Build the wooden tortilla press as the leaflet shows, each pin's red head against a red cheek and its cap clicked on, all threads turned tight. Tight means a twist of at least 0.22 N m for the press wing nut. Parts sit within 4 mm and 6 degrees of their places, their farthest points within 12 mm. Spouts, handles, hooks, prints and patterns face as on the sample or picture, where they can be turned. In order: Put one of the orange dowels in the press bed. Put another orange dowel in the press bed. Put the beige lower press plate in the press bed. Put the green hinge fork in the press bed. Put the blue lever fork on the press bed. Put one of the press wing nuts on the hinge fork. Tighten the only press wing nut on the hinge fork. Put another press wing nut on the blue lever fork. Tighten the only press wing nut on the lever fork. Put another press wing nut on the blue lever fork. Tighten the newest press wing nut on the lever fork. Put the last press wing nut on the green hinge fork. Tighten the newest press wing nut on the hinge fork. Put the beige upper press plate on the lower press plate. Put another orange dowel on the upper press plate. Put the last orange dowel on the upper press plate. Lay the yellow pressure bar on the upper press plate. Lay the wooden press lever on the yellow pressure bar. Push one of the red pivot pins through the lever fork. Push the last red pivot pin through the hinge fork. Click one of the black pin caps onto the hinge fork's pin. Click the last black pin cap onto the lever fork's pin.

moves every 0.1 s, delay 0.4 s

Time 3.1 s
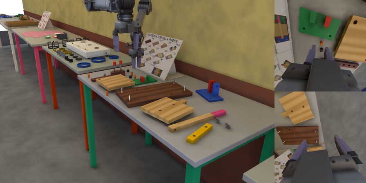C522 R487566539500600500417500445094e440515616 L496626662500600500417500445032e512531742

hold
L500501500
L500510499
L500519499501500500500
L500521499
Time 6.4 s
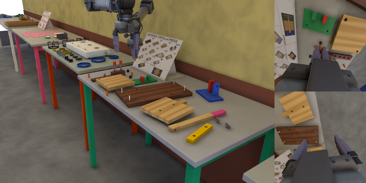C522 R487566539500600500417500445094e440515616 L495608663500600500417500445011e516531747

B541484467
B549481461
B554479457
B556478455
B554478456
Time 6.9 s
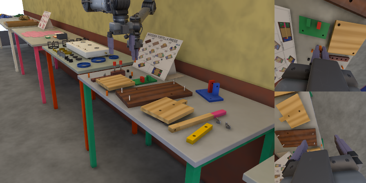C522 R480566528500600500414500449094e438516610 L495608651500600500414500449011e520531737

B550480460
B543484466
B533488474
B520492483
B506496492
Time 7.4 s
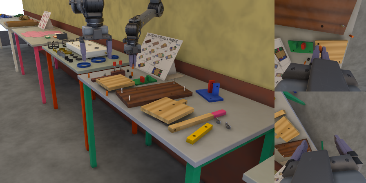C522 R456565495500600500407500464094e428515583 L491608613500600500407500464011e530531695

hold
hold
hold
hold
hold
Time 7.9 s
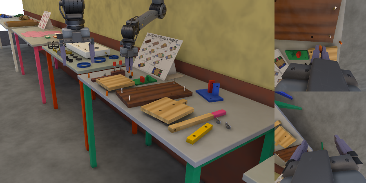C522 R443565482500600500404500471094e421515570 L487608598500600500404500471011e532531672

hold
hold
L508500503500494500500
L516502506500487500500
L520506508500485500500
L519511508500485500500
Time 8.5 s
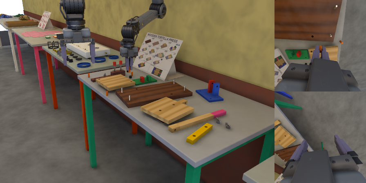C522 R444566483500600500404500471094e421515570 L487608598500600500404500471011e532531673

L515522506500488500500
L511532504500491500500
L505536502
L501536501
L500530499
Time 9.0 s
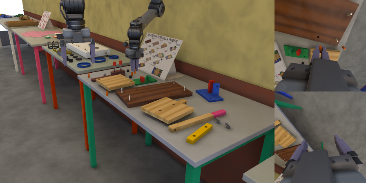C522 R444566483500600500404500471094e421515570 L496612602500600500414500450011e530529679

L500521499
L500511500
hold
hold
hold
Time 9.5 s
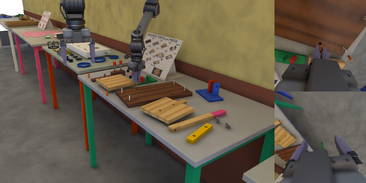C522 R444566483500600500404500471094e421515570 L498630602500600500417500445011e522530677

L501503501
L501506501
L500506500
L500505500
L500504500
L501504500
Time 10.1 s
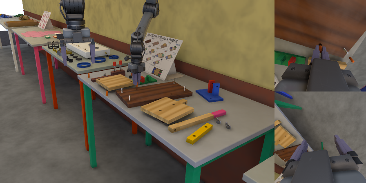C522 R444566483500600500404500471094e421515570 L498633603500600500417500445011e521530676

L500507500
L500509500
L500509500
L500510500
hold
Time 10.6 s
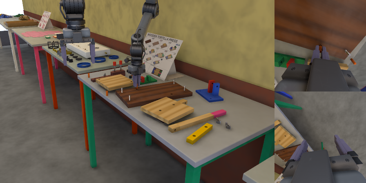C522 R444566483500600500404500471094e421515570 L498635603500600500417500445011e520530674

hold
hold
L500507500
L500508500
L500507500
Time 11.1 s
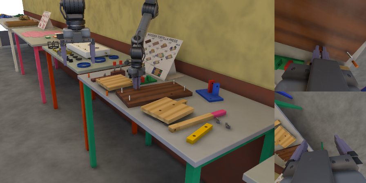C522 R444566483500600500404500471094e421515570 L498639603500600500417500445011e519531672

hold
hold
L500503500
L500500500500500500515
hold
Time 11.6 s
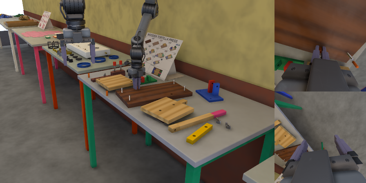C522 R444566483500600500404500471094e421515570 L498639603500600500417500445011e519531672

hold
hold
hold
L500499500
L500498500
L500491500
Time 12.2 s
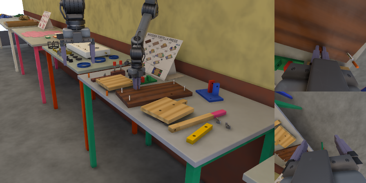C522 R444566483500600500404500471094e421516570 L498639603500600500417500445011e519531672

L500481500
L500471500
L500465501
L501462500
L500462500
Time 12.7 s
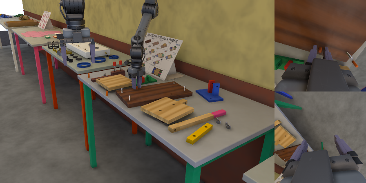C522 R444566483500600500404500471094e421515570 L498637602500600500417500445026e519531673

L500469500
L500479500
L500489500
hold
hold
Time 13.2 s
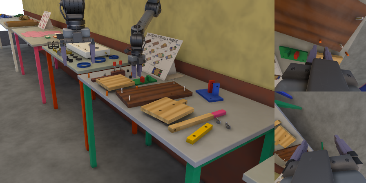C522 R444566483500600500404500471094e421515570 L498618602500600500417500445026e525529681

hold
B499499499
B496493490
B490481474
B484468457
B479458445
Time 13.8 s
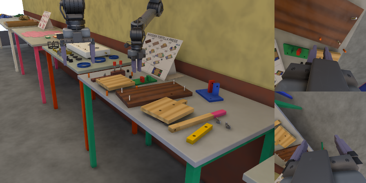C522 R444566483500600500404500471094e421515570 L498612603500600500417500445026e528529682

B476454440
B476456441
B479462448
B485471461
B492483478
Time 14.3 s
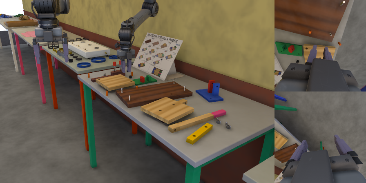C522 R410566489500600500401500483094e398515579 L479612601500600500411500455026e518529676

hold
hold
hold
hold
hold
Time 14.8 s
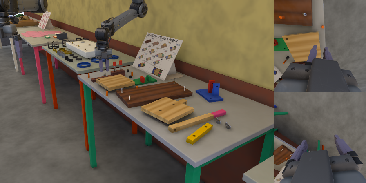C522 R362566506500600500400500500094e366516596 L449612605500600501404500471026e501529672

hold
L502500494500507500506
L503500487500513500500
L504501483500515500500
L504503484500515500500
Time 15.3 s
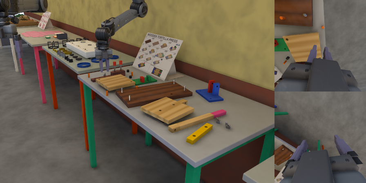C522 R364566505500600500400500500094e367515596 L450612605500600500404500471026e502529672

L504505486500515500500
L504508485500515500500
L503514485500515500500
L503519487500514500500
L503526491500509500500
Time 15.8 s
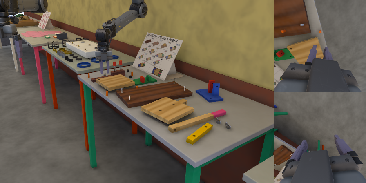C522 R364566505500600500400500500094e367515596 L452613598500600500400500493032e501530668

L502531494500505500500
L500528498
L500520499
L500510500
L500503500
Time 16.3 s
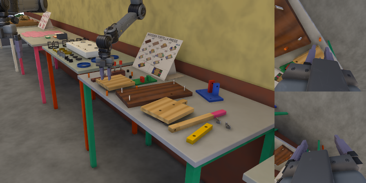C522 R364566505500600500400500500094e367515596 L454622591501600501402500518032e498531661

hold
hold
hold
hold
L500510500
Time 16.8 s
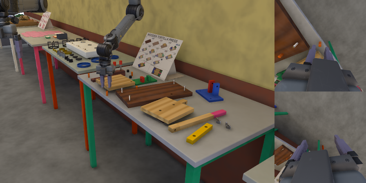C522 R364566505500600500400500500094e367515596 L454632590500600501402500520032e495532657

L501520501499500501500
L501522500
L501519501
L499511500
hold
hold
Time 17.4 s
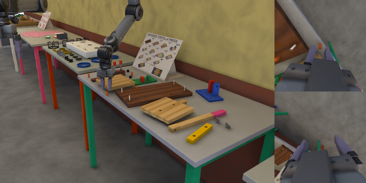C522 R364566505500600500400500500094e367515596 L454638591500600500402500520032e494532655

L501500500500500500468
hold
L500500500
hold
hold
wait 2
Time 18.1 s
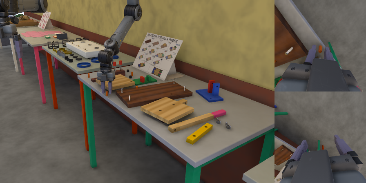C522 R364566506500600500400500500094e367515596 L454642591500600500402500520032e492533653

hold
L500488500
L500474500
L500462500
L500454500
L500451500501500499500
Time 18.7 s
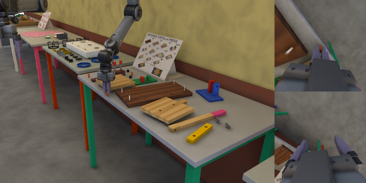C522 R364566506500600500400500500094e367515596 L454642591500600500402500520011e492533653

L500453500
L500462499
L500473500
L500486501
hold
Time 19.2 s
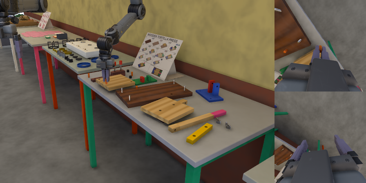C522 R364566506500600500400500500094e367515596 L454620591500600500402500520011e499531662

hold
hold
hold
L500500499
hold
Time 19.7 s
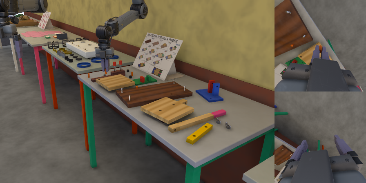C522 R364566506500600500400500500094e367515596 L454608591500600500402500520011e502530664

L500500499
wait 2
B501501501
B504508510
B508521527
B513535544
B517545555
B519548560
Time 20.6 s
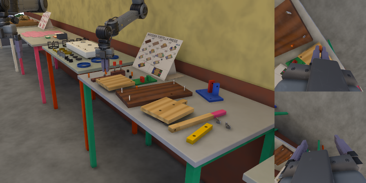C522 R364566505500600500400500500094e367515596 L454608590500600500402500520011e502530664

B518547559
B516540551
B511529537
B505515519
hold
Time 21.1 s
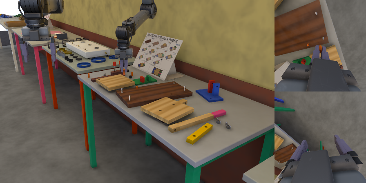C522 R410566489500600500401500483094e398515579 L485608588500600500400500503011e519530669

hold
hold
hold
hold
hold
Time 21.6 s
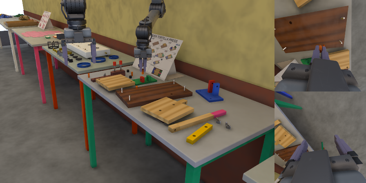C522 R444566484500600500404500471094e421515571 L507608591500600501400500491011e530530675

L511500498500502500500
L524500496500504500500
L536500493500506500500
L543499492500508500500
L547499491500509500500
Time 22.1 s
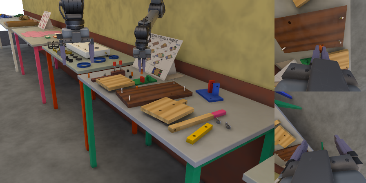C522 R443566484500600500404500472094e420515571 L506608591500600501400500491011e530530675

L548501491500509500500
L548505491500509499500
L545511492500509499500
L536521494500507500500
L526530495500504500500
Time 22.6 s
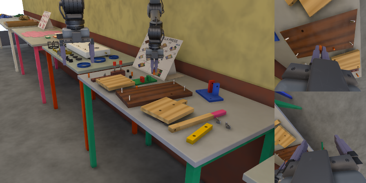C522 R443566484500600500404500472094e421515571 L526608587500600501400500504011e527531674

L515535497500502500500
L508536499
L503532500499501499500
L500523500
L500512500500500500500
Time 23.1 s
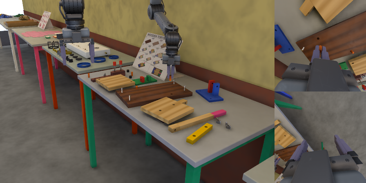C522 R443566484500600500404500472094e420516571 L547617583500600501402500518011e530532666

hold
hold
hold
hold
hold
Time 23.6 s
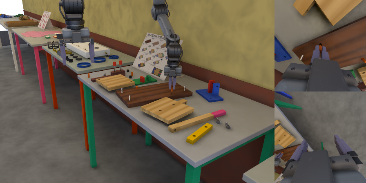C522 R443566484500600500404500472094e420515571 L549632583500600501402500520011e534532659

L499500500
L498499500
hold
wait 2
L500505501
L501509502
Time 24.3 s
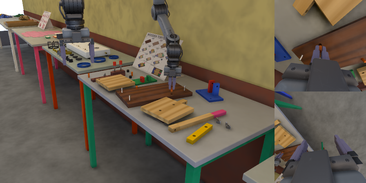C522 R443566484500600500404500472094e421515571 L549631583500600501402500520011e534532660

L501508501
L500505500
L499504500
L500504500
L500506500
L500509501
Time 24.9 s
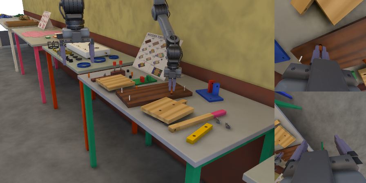C522 R443566484500600500404500472094e421515571 L549634583500600501402500519011e535532658

L500510501
L500511501
hold
hold
hold
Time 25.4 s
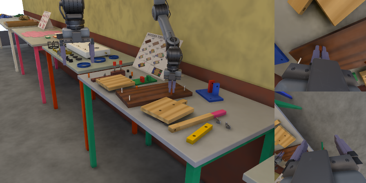C522 R443566484500600500404500472094e420515571 L549637583500600501402500520011e535532657

L499507501
L499509501
hold
hold
hold
L500504501
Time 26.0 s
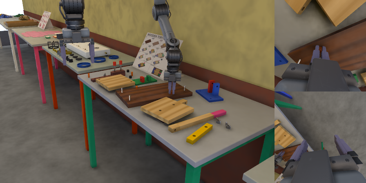C522 R443566484500600500404500472094e420515571 L549639583500600501402500520011e535532655

L500501501500500500516
hold
L500500500
hold
hold
hold
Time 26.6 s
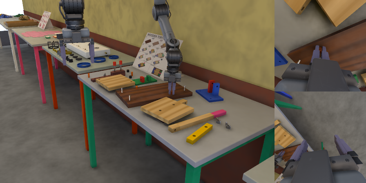C522 R443566484500600500404500472094e421516571 L549639583500600501402500520011e535532655

R501499501499500500500 L500499500
R509495503495499499500 L500491500
R518490506490498497500 L501480501
R525487509487498496500 L501471502
R528484510485498495500 L500464500
R530482509484498494500 L500461499
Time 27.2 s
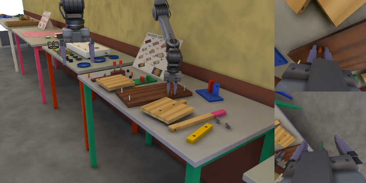C522 R443565484500600499404500472094e420516572 L549639583500600501402500520027e535532655

R530482510484498494500 L500461500
R529482510484497494500 L499469501
R529481510484497494500 L499479500
R529481510484498494500 L500489499
R529482510485498494500
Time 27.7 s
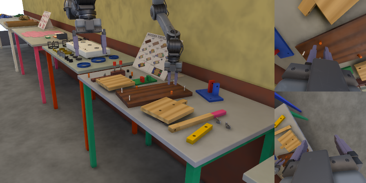C522 R457557488508596475405500468094e420524585 L549622583500600500402500520027e532532664

R525484509487497495500
R519487507490498496500
R510493504495499498500
hold
hold
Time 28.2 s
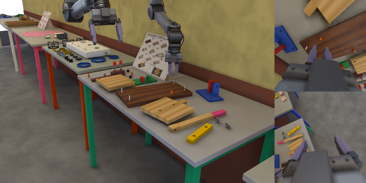C522 R473547494520583448407500464094e414528595 L550612583500600501402500520027e529532666

hold
hold
hold
hold
R499501500
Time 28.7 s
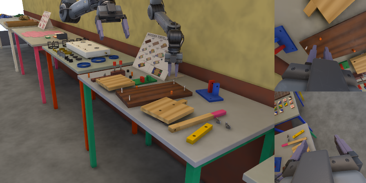C522 R478543496524577441407500462094e410529595 L549612583500600501402500520027e529532666

hold
R500500500
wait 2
B500500504
B500500517
B500499535
B499499550
B499500559
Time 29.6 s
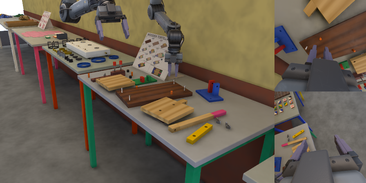C522 R478543496524577441408500462094e410529595 L549612583500600501402500520027e529532666

B500500561
L500500500 B500500557
B500500547
B500500532
R500500500500500499500 B500500514
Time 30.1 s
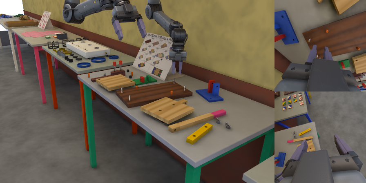C522 R500543500532577445414500449094e418529588 L558612596500600501400500505027e525532676

hold
hold
hold
hold
hold
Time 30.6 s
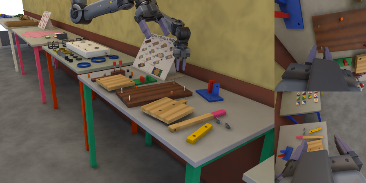C522 R522543507541577450423500437094e428529582 L564612611500600501401500490027e520532685

R494505509501500500476 L489500505499499501540
R487511520502499501500 L477499510498498501540
R480518531504498502500 L464500516498496502540
R477520536504498502500 L458500518497495503540
R474522539505499502500 L454500519497495503537
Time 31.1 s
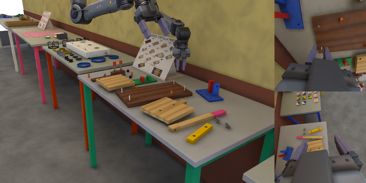C522 R521543507541577450422501437094e428529582 L564612611500600500401500490027e520532685

R473523540505499502500 L453499520497495503500
R474523540505498502500 L454499519496496502500
R474523540505498502500 L453499519496496502500
R474523540505498501500 L453499520496495503500
R474523540505498501500 L453499519496495503500
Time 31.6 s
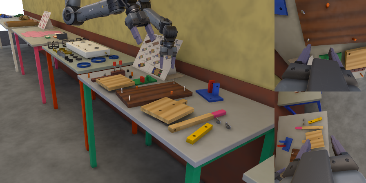C522 R509554526540581457424503435070e415532594 L542612620495600495402495482067e508528697

R474523541505499502500 L453499520496496502500
R474522540505499502500 L454499520496495502500
R474522540505498502500 L454499519496495503500
R474523541505498502500 L453499519496496502500
R474522540505499502500 L454499519496496502500
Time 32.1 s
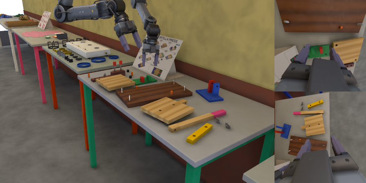C522 R494567548539586467426507433070e398530612 L516611631492599487404489474070e501519716

R474522540505499502500 L454502520497496502500
R474522540505498502500 L457510518497496502500
R473523540505498502500 L463518515496496502500
R474522540505499501500 L473527511
R474522541505499501500 L483534507499499500500
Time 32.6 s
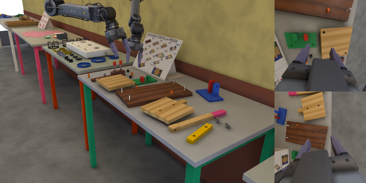C522 R480579571536590476428511432070e381522625 L490611642489597479407482467070e496508728

R474522540505499502500 L493531502499499500500
R474522540505499502500 L498523501
R474522541505499502500 L501513501
R473523541505499502500
R474523540505499501500
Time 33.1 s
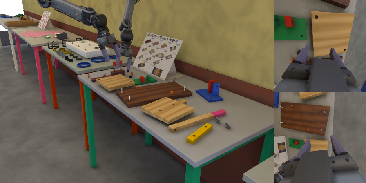C522 R465592594534593486429515431070e369511634 L474624648489596474410479463070e491507727

R475525538505499501500
R478530533504499502500
R483534527503499501500
R489537518503499501500
R493538511
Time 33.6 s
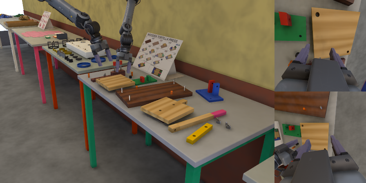C522 R450604616531595495430520431070e362502640 L474629649488596474410479463070e491510724

R497532505
R498524502
R499513500
R500504500
hold
